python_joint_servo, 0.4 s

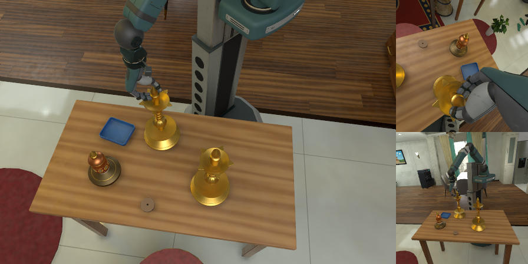R joints 94 38 98 44 26, 56 -491 291, 30 52 -80, -40 -70 -60, 31, tips 16 24 124, 21 69 125, 4 71 125. Torso joints 763. Base. Camera 565 -776 1033, -35 35 -87, 67 74 2
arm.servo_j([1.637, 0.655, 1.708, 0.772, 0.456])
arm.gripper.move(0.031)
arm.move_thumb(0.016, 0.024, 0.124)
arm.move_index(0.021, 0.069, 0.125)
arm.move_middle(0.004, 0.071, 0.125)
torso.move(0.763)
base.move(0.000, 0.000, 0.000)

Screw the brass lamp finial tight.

arm.servo_j([1.659, 0.581, 1.846, 0.713, 1.369])
arm.gripper.move(0.016)
arm.move_thumb(0.017, 0.040, 0.120)
arm.move_index(0.020, 0.058, 0.122)
arm.move_middle(0.004, 0.063, 0.123)
